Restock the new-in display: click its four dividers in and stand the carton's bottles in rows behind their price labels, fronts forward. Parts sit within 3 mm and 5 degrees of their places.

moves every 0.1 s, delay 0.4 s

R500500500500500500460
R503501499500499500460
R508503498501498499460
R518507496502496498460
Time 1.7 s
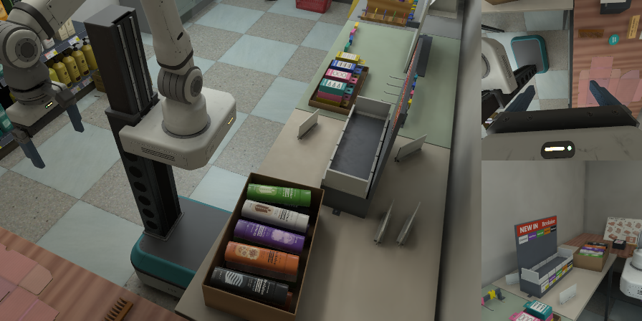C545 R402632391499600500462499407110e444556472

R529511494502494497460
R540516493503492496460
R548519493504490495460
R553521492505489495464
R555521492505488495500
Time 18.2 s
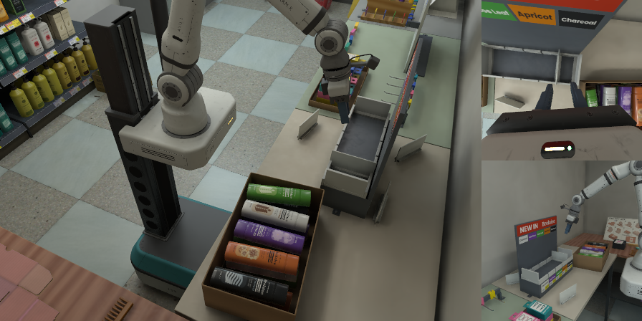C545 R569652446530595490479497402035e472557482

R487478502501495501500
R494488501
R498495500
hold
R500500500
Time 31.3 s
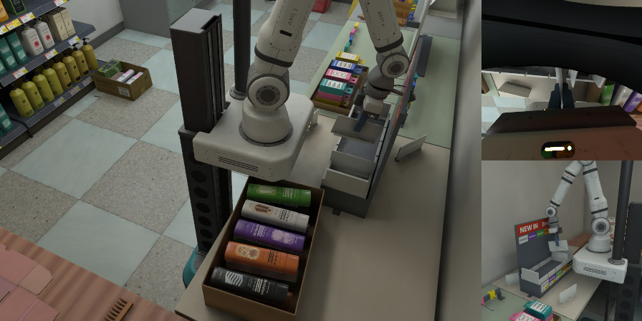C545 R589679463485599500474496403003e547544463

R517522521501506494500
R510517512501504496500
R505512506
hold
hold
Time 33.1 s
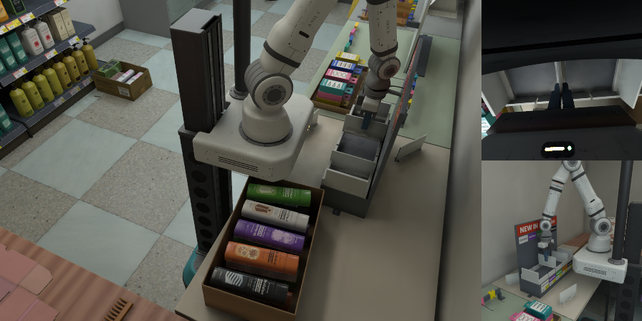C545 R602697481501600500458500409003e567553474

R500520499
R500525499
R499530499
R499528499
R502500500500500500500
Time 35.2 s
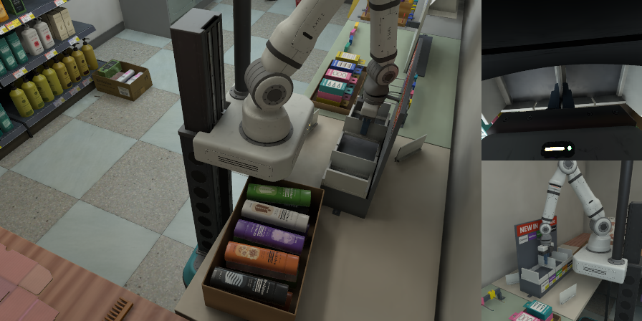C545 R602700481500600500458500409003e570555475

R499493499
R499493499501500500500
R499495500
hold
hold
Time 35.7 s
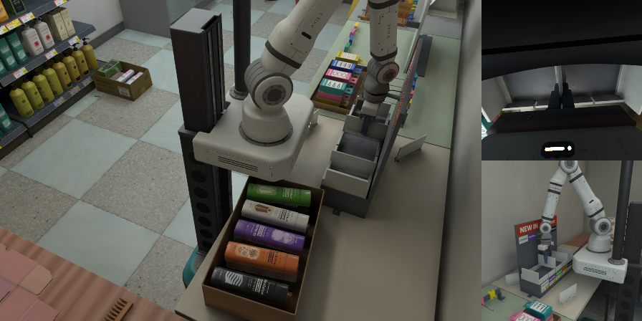C545 R602699481500600500458500409003e568554474

hold
R500500500500499500504
R500501500
R500504500
R500507500
R500510500
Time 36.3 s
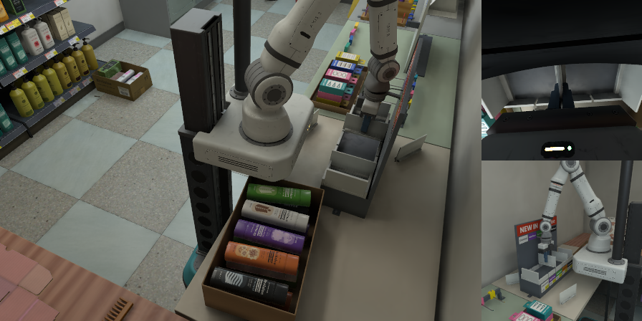C545 R602697481500600501458501409003e567553474

R500512500
R500515500
R500517500499500500500
R500518500
R500517500
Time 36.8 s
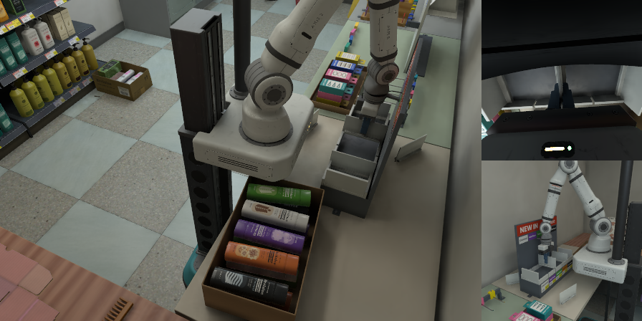C545 R602701481500600501458501409004e571555474

R500516500
R500519499
R500518499
R500517499
hold
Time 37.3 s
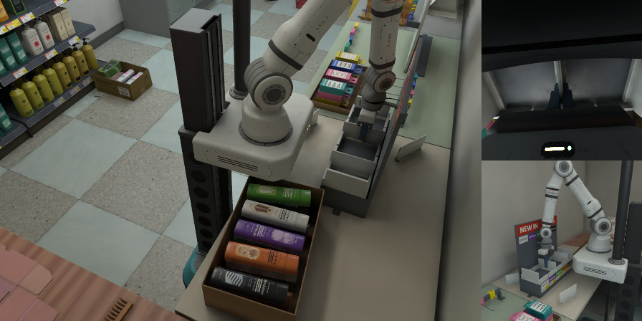C545 R602707481501600500458500409004e577560476

hold
R500509500500500500490
R500505500
R500501500
R500499500
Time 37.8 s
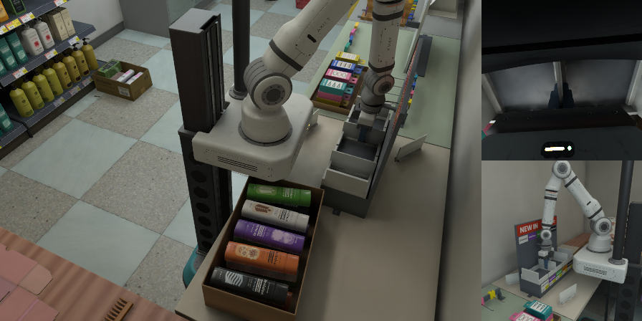C545 R602709481501600500458500409004e579561477

R500498500
hold
hold
hold
hold
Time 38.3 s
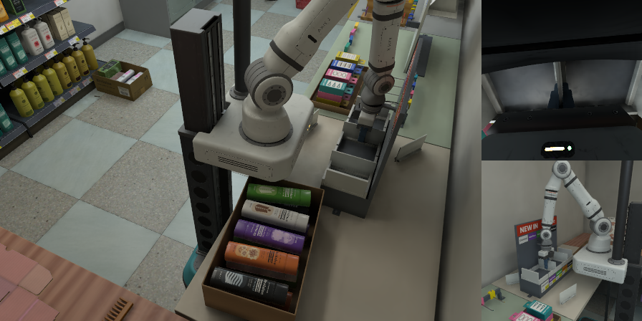C545 R602709481501600500458500409004e578561476

R500498500500500500511
hold
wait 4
R500498500500500501521
R500492500
R500483500500500500500
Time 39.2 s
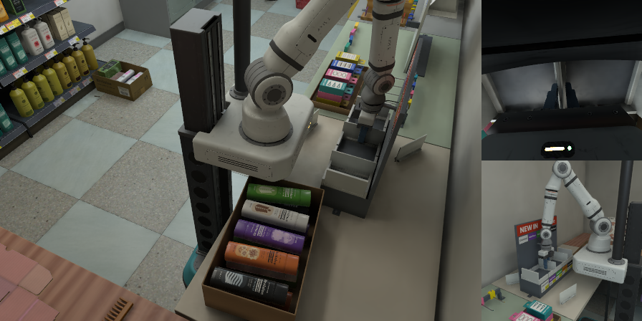C545 R602709481501600500458500409015e578560476

R500473500
R501466502500500500511
R503464505500499500500
R507469512500497500500
R513477522501495499500
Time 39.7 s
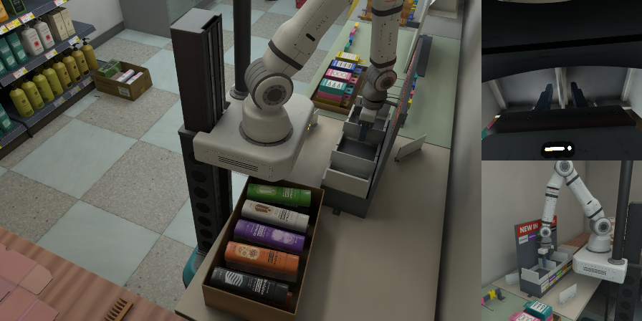C545 R602702481500600500458500409036e572556475

R518486534501493499500
R522492544501492499500
R524496550501490500500
R524497554502489500500
R524498554502489500500
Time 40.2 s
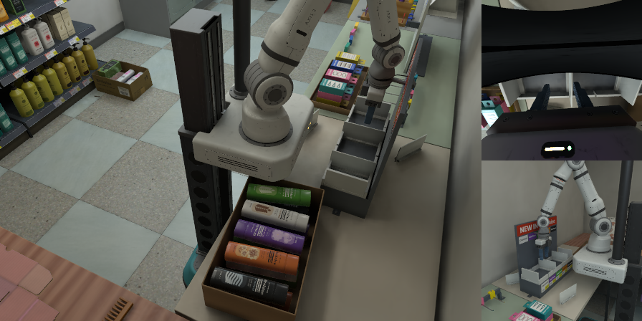C545 R607688490501600501464501407047e560550476

R526498554502489500500
R529497551503489501500
R534496546504489502500
R540496538504489502500
R546497528505489501500
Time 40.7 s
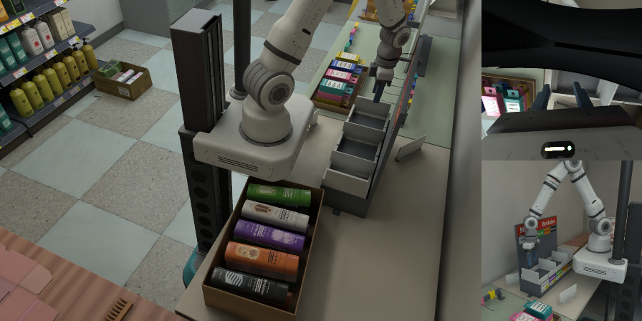C545 R619686517501600503482503402047e567556488

R550497515505490501500
R552498500504491501500
R551499486503491502500
R548501474502490504500
R540505465502489505500
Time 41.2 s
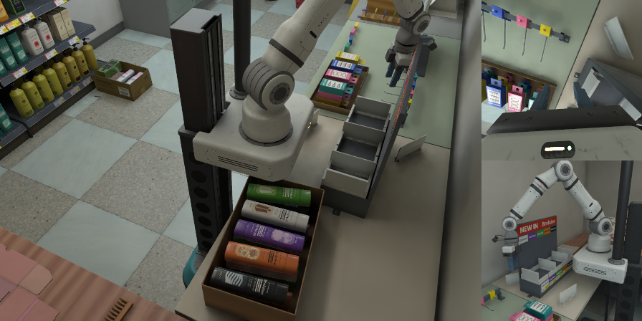C545 R640684534497600509501509400047e579567496

R529510459503487504500
R515516456505486502500
R502521456506486500500
R491527457506487498500
R483532458506488497500
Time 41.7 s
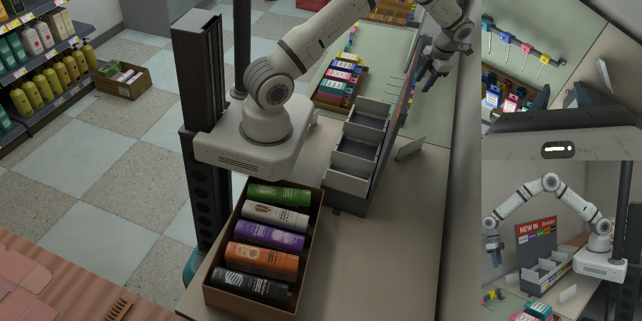C545 R663686521488599512519514403047e594580489

R480533460505489496500
R482531463503490496500
R485526470502492497500
R490520479501494498500
R494513487501497499500
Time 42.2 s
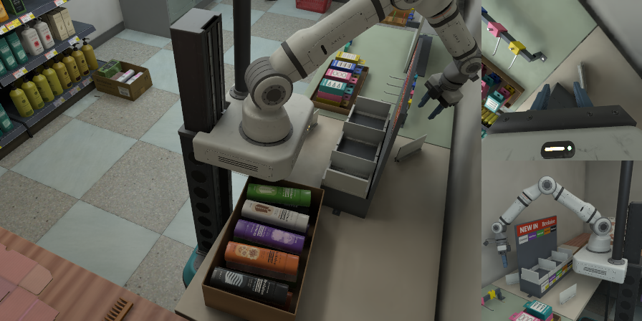C545 R658701499487597519541523412047e598581477

R497506494
R499502498500499500500
hold
hold
hold
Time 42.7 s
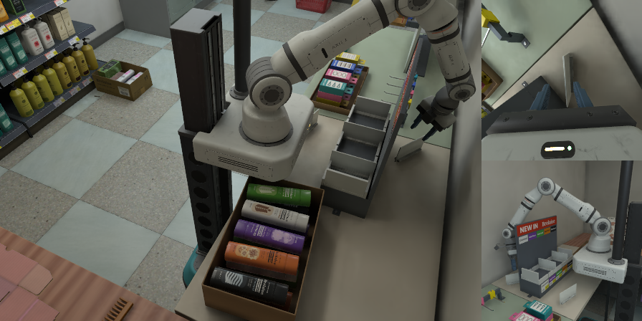C545 R654710489488597521550524417047e600583471

R500501499
R499504498
R498509497
R498513496
R498519496
R498523496499500500500
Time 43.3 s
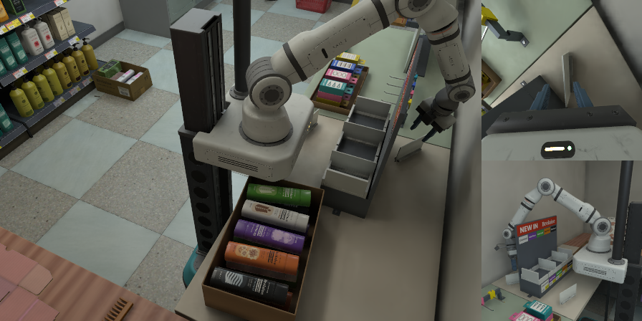C545 R654711488488597521550524417047e601583471

R499525497
R499524499
R499520500
R499515500
R500509500
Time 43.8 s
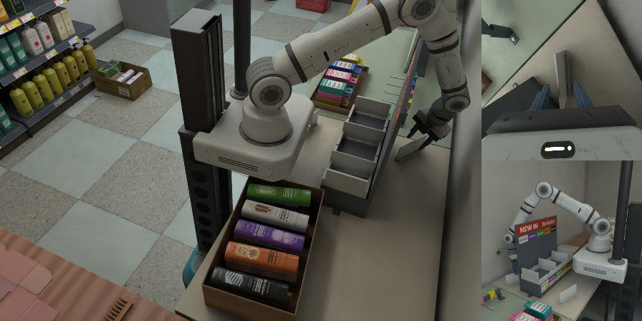C545 R653721487488597520550523417047e604589471

R500505500
R500502500
hold
R500500500500500499460
R500499500500500499460
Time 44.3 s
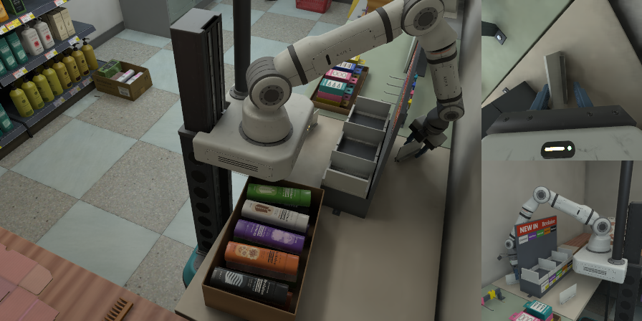C545 R653728486488597520550523417047e607594471

R500499500500500500460
hold
R500500500500500500462
hold
hold
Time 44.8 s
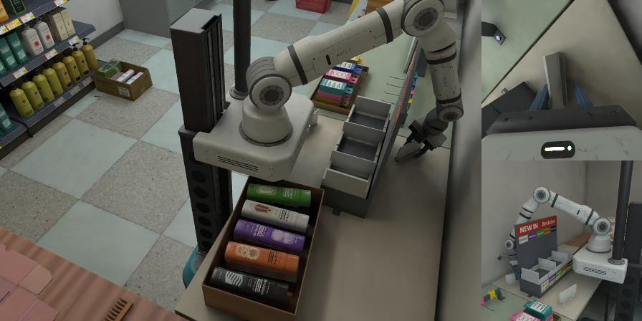C545 R653728487488597520550523417038e607594471

hold
hold
hold
hold
hold
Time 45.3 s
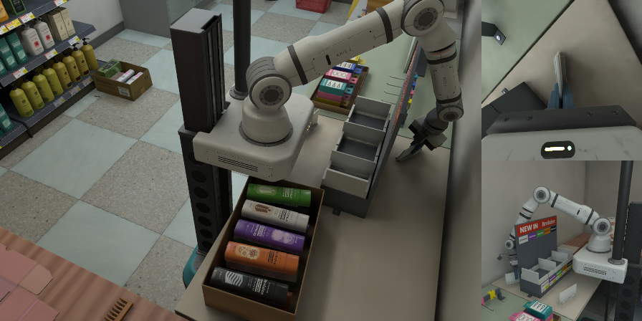C545 R653728486488597520550523417004e607594471

R500496500
R500491501
R502481503500501501500
R505471505500502501500
R509460509499504502500
R512453513498506502500
R515449517497508503500
R517448520497509503500
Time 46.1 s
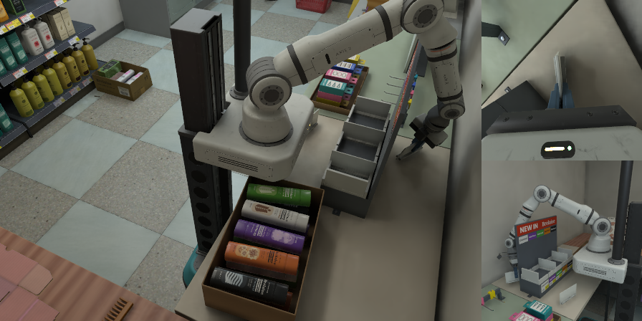C545 R653723487488597520550523416003e605590471

R518450523496510503500
R517452526495511502500
R515456532494512501500
R512462537494512500500
R505473543495512498500
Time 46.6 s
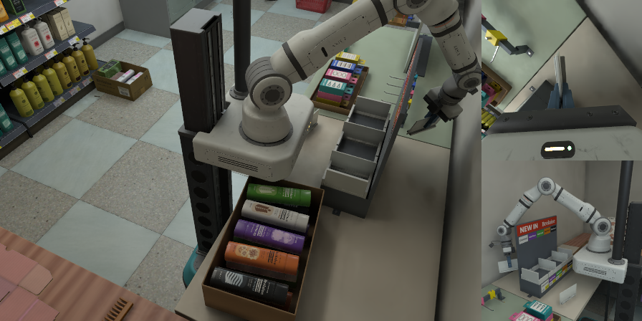C545 R660698495486598517537521410003e598580476

R497484546497511497500
R485496547498510496500
R475505545500508496500
R464509538500507497500
R457508530500506498500
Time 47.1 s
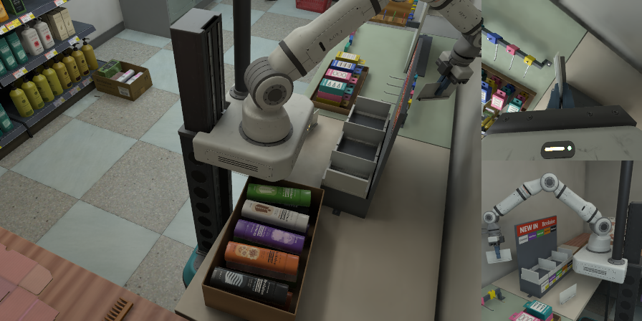C545 R666679514490599510517512402003e593577486

R451504519499507499500
R447499508499508500500
R447495495497510500500
R448494483496511501500
R453498473496513501500
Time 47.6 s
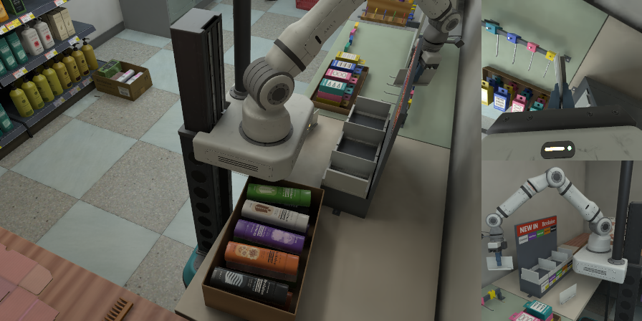C545 R650682533497599510504510401003e581569495

R457503464496514500500
R464509457496514499500
R470513454496513499500
R478519454497513500500
R484523457498512500500
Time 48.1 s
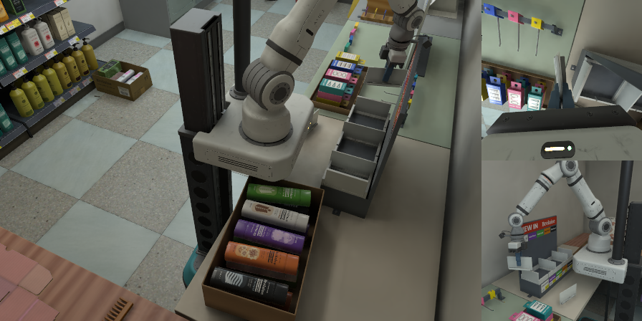C545 R624681527498600505484505401003e566556490

R490524466498510500500
R494521476499507500500
R497516486
R499511493
R500506498499500499500
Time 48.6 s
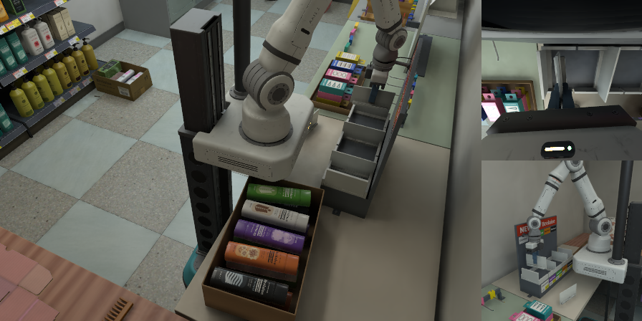C545 R611690504500600501462501407003e565554483

R500502500
hold
hold
R500500500500500500504
R500501500
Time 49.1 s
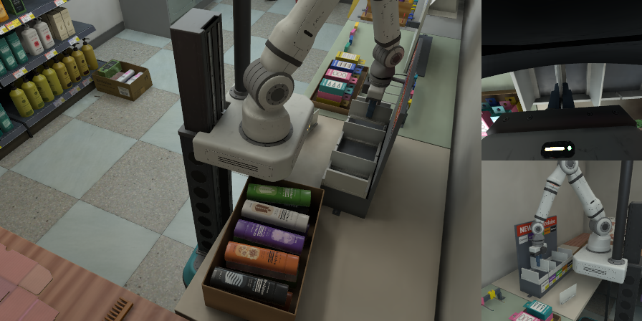C545 R610697499501600500458500409003e569556483

R500503500
R500506500
R500508500
R500509500
R500512500
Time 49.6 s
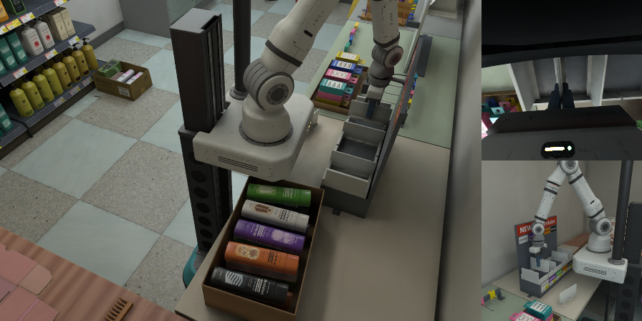C545 R610697499501600500458500409004e569556483

R500515500
R500516500
R500516500
R500515500
R500516500
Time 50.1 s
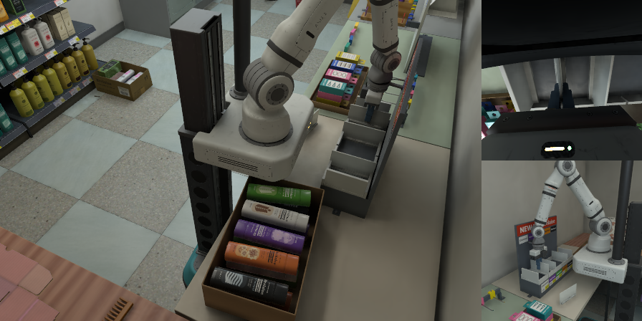C545 R610703499501600500458500409004e574560485

R499520500
R499521500500500501500
R500519500
R500517500
hold
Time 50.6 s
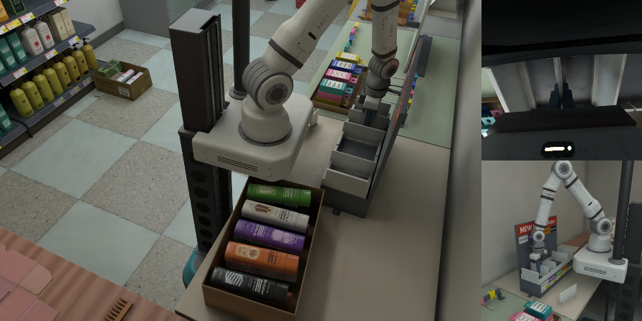C545 R610708499502600500458500409004e578563487

hold
R500510500500500500490
R500505500
R500502500
R500499500
R500498500
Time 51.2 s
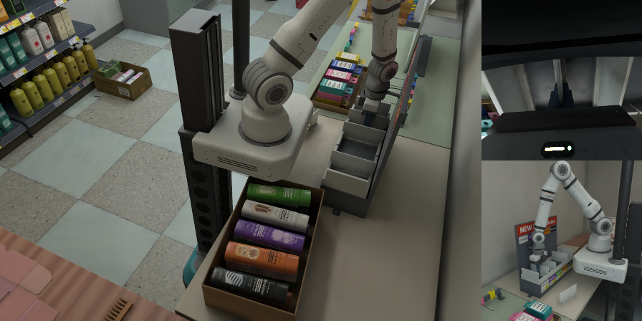C545 R610709499501600500458500409004e579564487

hold
hold
R500498500500500500510
hold
hold
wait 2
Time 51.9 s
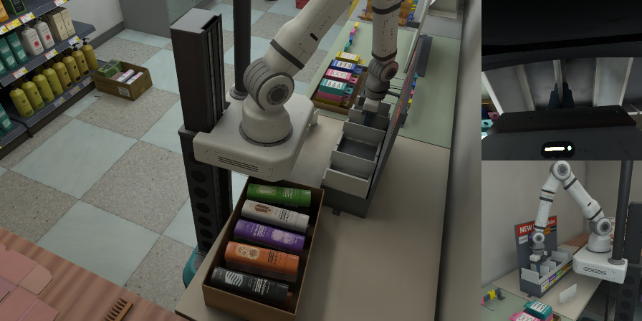C545 R610709499501600500458500409004e579564487

hold
R499498500500500500521
R500492500
R500482500
R500471500
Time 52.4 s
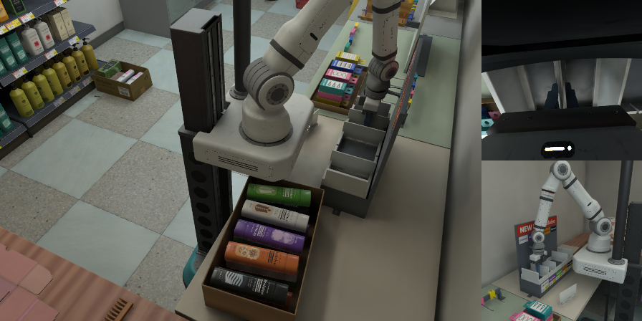C545 R610709499501600500458500409014e578563487

R498464499500498500500
R495461498500495501500
R491465497500490501500
R487472495500486500500
R484479494500483500500
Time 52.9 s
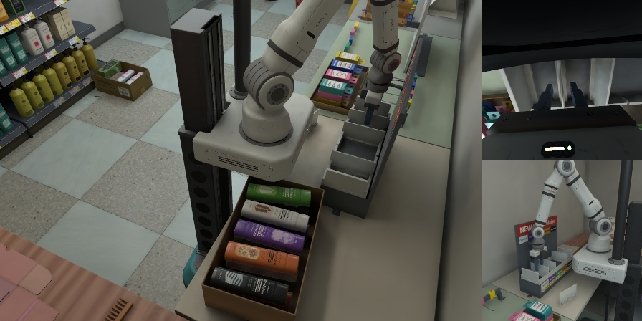C545 R610698499501600500459500409035e570556484

R481484493500481500500
R481487493500480500500
R482489493500481500500
R486491494500485501500
R490493495500489501500
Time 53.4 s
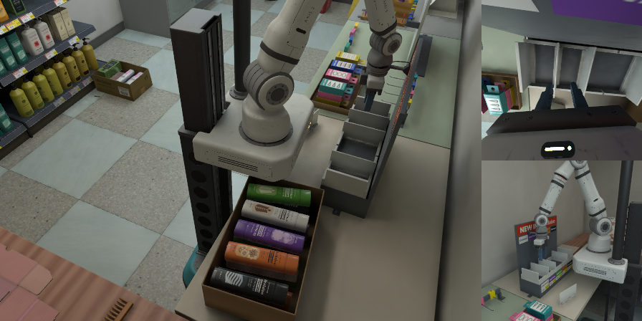C545 R603684496501600500483500401035e555548478

R494496497500493500500
hold
hold
R500500500
hold
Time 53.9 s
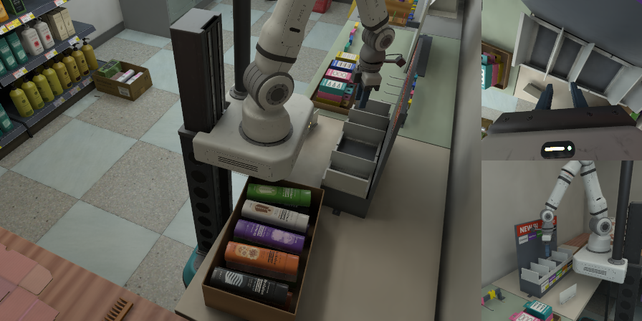C545 R597680493501600500508500400035e547544474

hold
B498500501
B494500503
B487500506
B480500510
B473500515
R498499501 B467499520
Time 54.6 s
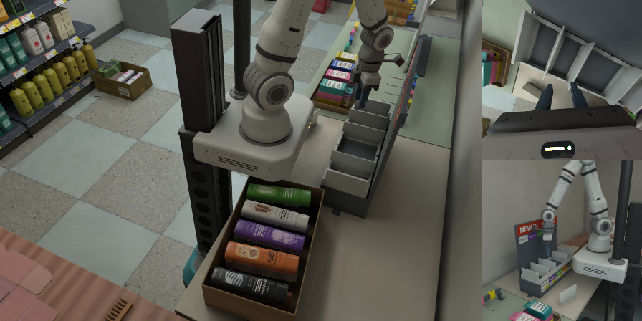C545 R596680494501600500508500400035e546544475

B461499524
B456499526
B451499528
B447499531
B445499534
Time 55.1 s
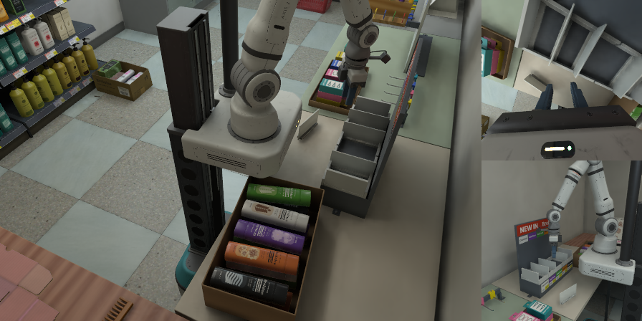C545 R583680500501600500510500401035e532544481

B443498536
B442498537
B441497537
B442497537
B444497536
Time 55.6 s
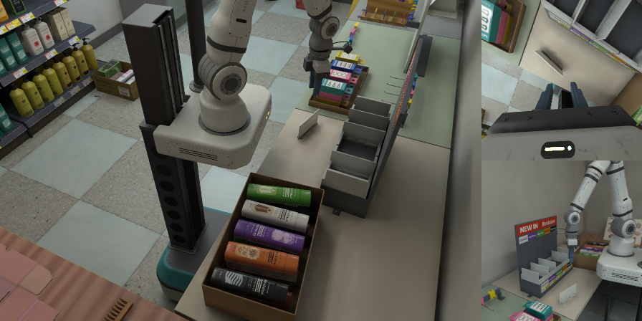C545 R556680514501600500517500401035e505544492

B447496534
R500500500 B450496531
B455496527
B460496522
B465496517
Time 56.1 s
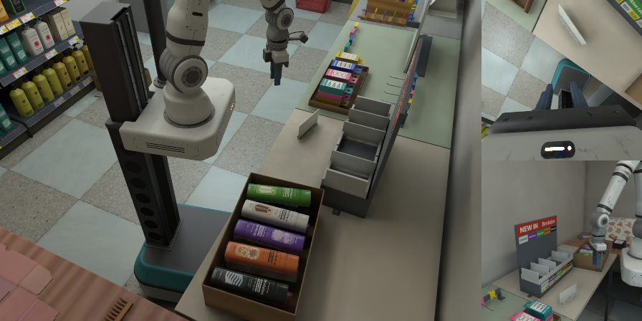C545 R524680529501600500526500403035e476544502

B471496510
R501500499 B479496504
B486496500
B492495498
hold
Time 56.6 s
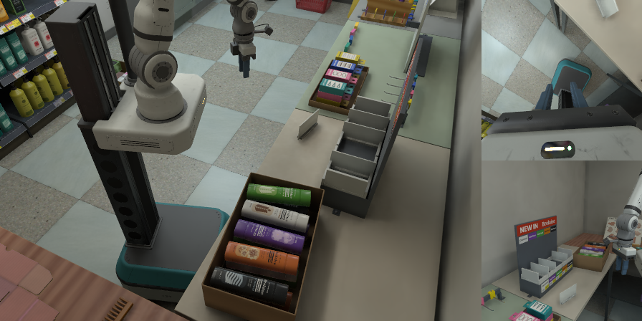C545 R499680541501600500534500406035e455544509

hold
hold
R505502499500499500500 B500500500
R510504498500498500500
R521507496499496500500
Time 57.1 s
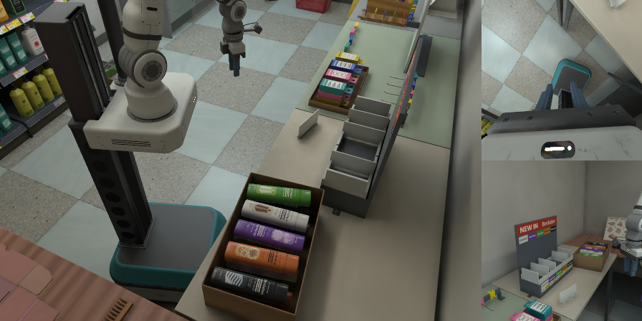C545 R494680542501600500535500406035e451544510

R529510495499494500500
R538515492499493501500
R545518490500491501500
R550521488500490501500
R550521487499490500500
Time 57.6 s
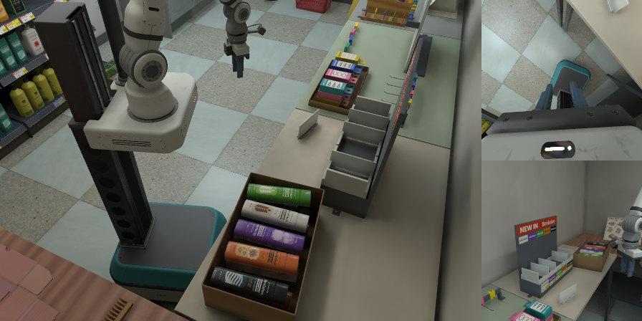C545 R500682540501600500539499408035e458547512

R549522486499490500500
R549522486500490500500
R549522486501490500500
R549521485501489499500
R549521485500489499500
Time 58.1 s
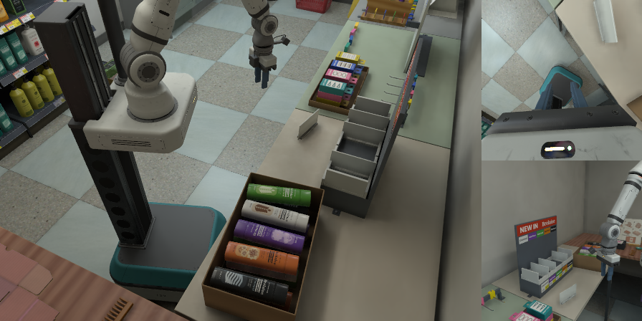C545 R523692535499600499553499415035e479557514

R549521485500490499500
R544520486501491499500
R537518487501492498500
R528513490501494498500
R519510493500496498500
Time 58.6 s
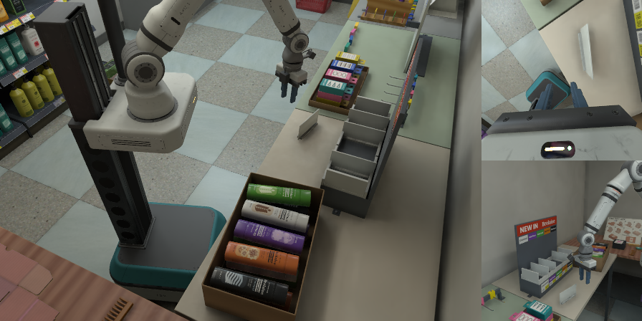C545 R549703527498600499568500427035e497572512

R510506497500498499500
R504503499
hold
hold
hold
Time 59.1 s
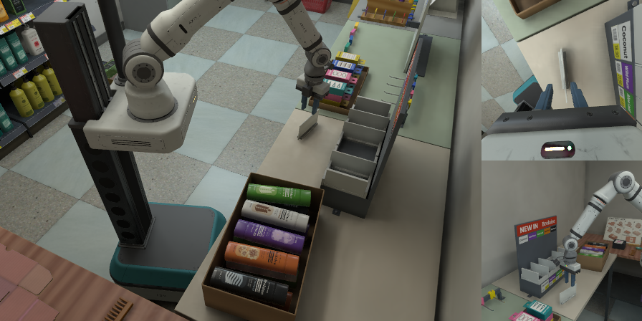C545 R564711522500600500576500435035e506581509

R499501500
R499504500500499500500
R499510501
R500516501
R500523501
R500527500
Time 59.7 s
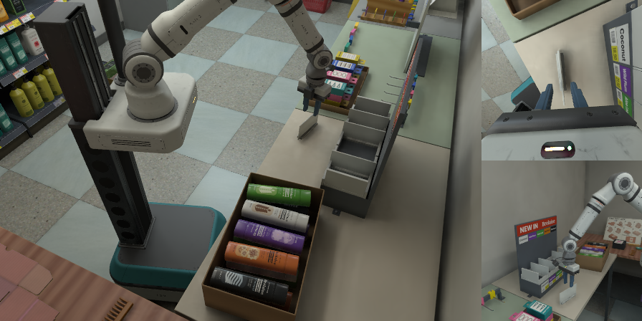C545 R564712522500600500576500435035e506581509

R499529500500499500500
R500527500500499500481
R499523500
R500518500
R500511500
